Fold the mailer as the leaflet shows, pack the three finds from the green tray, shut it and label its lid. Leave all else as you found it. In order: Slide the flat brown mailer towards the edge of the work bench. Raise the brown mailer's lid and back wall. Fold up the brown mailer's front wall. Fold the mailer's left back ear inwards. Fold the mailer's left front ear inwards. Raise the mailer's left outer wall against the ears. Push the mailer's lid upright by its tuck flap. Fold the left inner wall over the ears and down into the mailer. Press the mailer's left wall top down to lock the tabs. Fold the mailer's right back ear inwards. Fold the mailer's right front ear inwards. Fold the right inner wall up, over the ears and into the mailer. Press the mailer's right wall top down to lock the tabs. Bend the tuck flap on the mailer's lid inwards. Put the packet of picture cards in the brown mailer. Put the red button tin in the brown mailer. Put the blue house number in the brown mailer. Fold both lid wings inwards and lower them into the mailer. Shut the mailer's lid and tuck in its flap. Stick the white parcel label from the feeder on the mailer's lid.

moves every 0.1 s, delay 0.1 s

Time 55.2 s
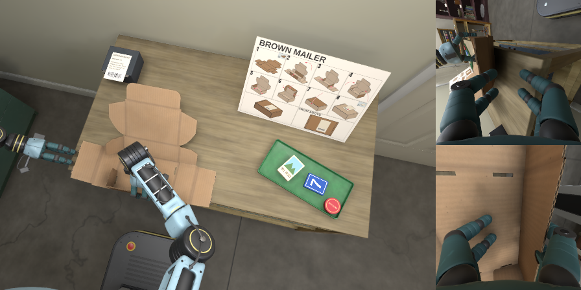C574 R438749284495596474481474406058t519467629i519541631m481541631r481471630e485688236 L370743309580557484444582512035t519525631i519474631m481475631r481525631e314690245

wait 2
L513504499t500503500i500497500m500497500r500503500
L524506497
L532499495r500503500
L534487494t500504500i500496500m500496500r500505500e499500498
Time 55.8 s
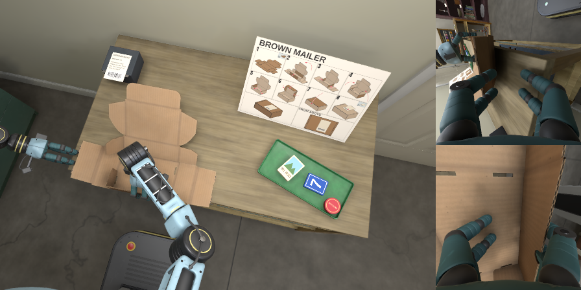C574 R438749284495597474481474405058t519467630i519541631m481541631r481470630e485688236 L374744308580557484444582512039t519528631i519472631m481473631r481527631e316691245

L534478493r500504500
L535476493m500497500
L538480493m500498500
L540486493
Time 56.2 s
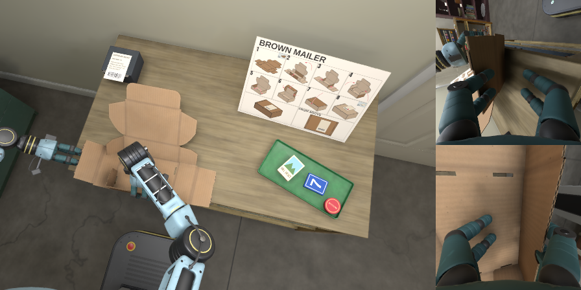C574 R438749284495597474481474405058t519467630i519541631m481541631r481470630e485688236 L383738306580558484444582512045t519531631i519470631m481470631r481531631e315691245

L542492492
L543497492500500501500
L539499493501500506500
L533500494502500513500
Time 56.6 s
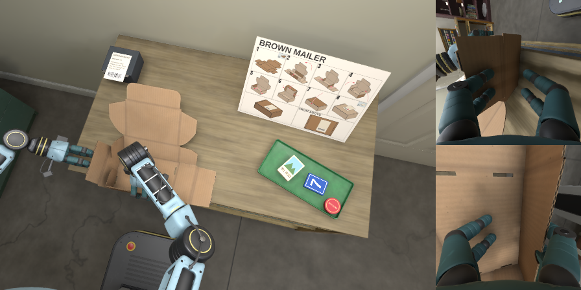C574 R438749284495597474481474405058t519467630i519541631m481541631r481470630e485688236 L397735303580558484443581512046t519531631i519470631m481469631r481531631e319693246

L527501495503500519500i500499499
L523503496504500522500i500498499m500499500
L521505497505500523500
L518508498505500522500
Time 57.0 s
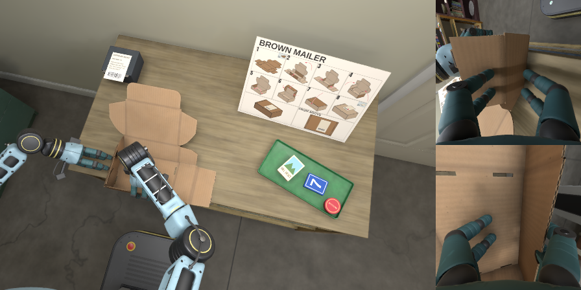C574 R438749284496597474481474405058t519467630i519541631m481541631r481470630e485688236 L405735302568572486429569515046t519531631i519469631m481469631r481531631e321691250

L514507499503500517500
Li500500501m500497501
hold
Lm500496502
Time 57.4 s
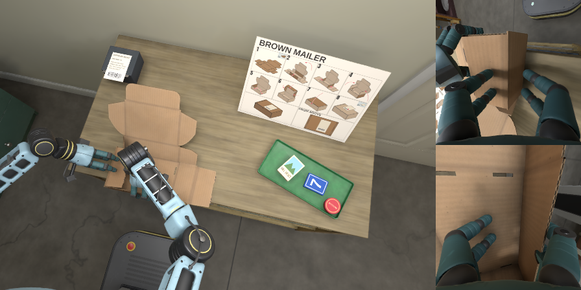C574 R438749284495597474481474405058t519467630i519541631m481541631r481470630e485688236 L408737301555583489419556517047t519531631i519468631m481471630r481531631e324691253

Li500501500m500495502
hold
Lm500495501
R502508498 Lm500495501
R502502497 Lm500494501
R502491494t500494501i500498500m500498500r500490501
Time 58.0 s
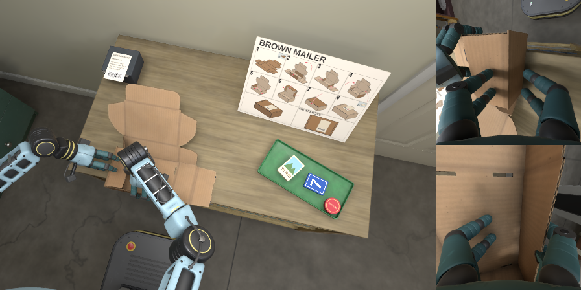C574 R438749284495596474481474405059t519466630i519541631m481541631r481470630e485688236 L408737301554583489418555517047t519531631i519469631m481469631r481531631e325691253

R501470490499501501500t500492501i500501500m500501500r500489501
R500450489503501501500t500493500i500503500m500503500r500491500 L502503499
R500439494510501501500t500490500i500509500m500509500r500489500e528485501 Lm500500501
R501441503516501502500e529482502 Li500504500m500501500
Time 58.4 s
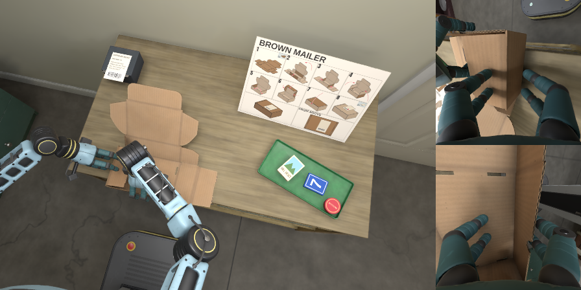C574 R438740282494597475480474405067t519458631i519542631m481541631r481459631e490687235 L409737302554583489418555517049t519531631i519466631m481465632r481531631e325691254

R503451515520501505500 Lm500502500
R504460523522501507500 Li500504500m500503500
R505467528523501509500 Li500504500m500504500
R505470530524501509500 Li500505500
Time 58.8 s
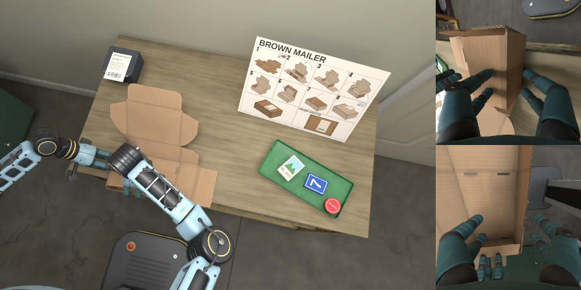C574 R438726286491599493480491402081t519451631i519548631m481548631r481452631e497683235 L409737302554583489418555517048t519531631i519467631m481465632r481531631e325691253

R506471531524501510500 Lm500505499
R506471532524501510500 Li500505500m500505499
R506471533525501510500 Lm500505499
R506472537524502508500 Li500505500m500505499
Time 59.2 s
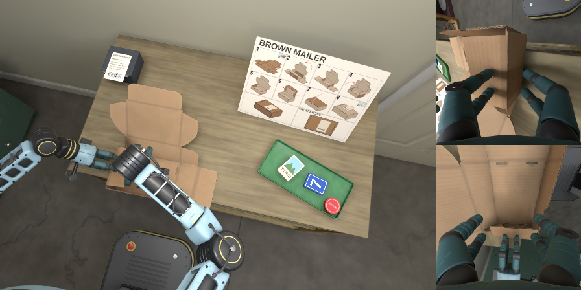C574 R440717296481596519478514403081t519451631i519548631m481548631r481452631e503682233 L409737302554583489418555517048t519531631i519467631m481467631r481531631e325691253

R508475547519501506500
R509478557514501503500 Li500506500
R511480566510500501500
R511482569507500500500
